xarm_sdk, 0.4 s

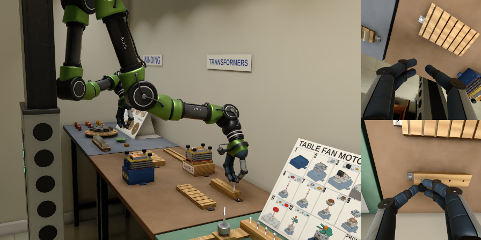R 529 -332 900, -1 4 -100, -13 99 4, 7, tips 0 -12 144, 12 12 146, -12 13 146. L 306 320 1001, -5 -1 -100, 35 -94 -1, 17, tips 0 17 146, 12 -16 147, -12 -16 147. Base. Camera -216 -1375 1340, 44 88 -17, 90 -44 2
right.set_servo_cartesian([529.3, -331.9, 900.0, 177.4, -0.1, -172.4])
right.set_gripper_position(49)
right.move_thumb(0.0, -12.2, 144.4)
right.move_index(11.5, 11.7, 146.2)
right.move_middle(-11.5, 12.6, 146.1)
left.set_servo_cartesian([305.7, 319.9, 1000.7, -179.4, 3.0, 20.7])
left.set_gripper_position(111)
left.move_thumb(0.0, 17.3, 145.6)
left.move_index(11.5, -16.2, 146.5)
left.move_middle(-11.5, -16.4, 146.5)
base.move(0.0, 0.0, 0.0)

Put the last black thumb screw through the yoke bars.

right.set_servo_cartesian([497.0, -299.7, 952.5, 177.4, -0.3, -159.3])
right.set_gripper_position(0)
right.move_thumb(0.0, -2.0, 139.8)
right.move_index(11.5, 2.5, 142.8)
right.move_middle(-11.5, 3.3, 142.6)
left.set_servo_cartesian([305.4, 319.8, 1000.8, -179.4, 3.0, 20.7])
left.set_gripper_position(115)
left.move_thumb(0.0, 17.6, 145.7)
left.move_index(11.5, -16.6, 146.7)
left.move_middle(-11.5, -16.8, 146.7)
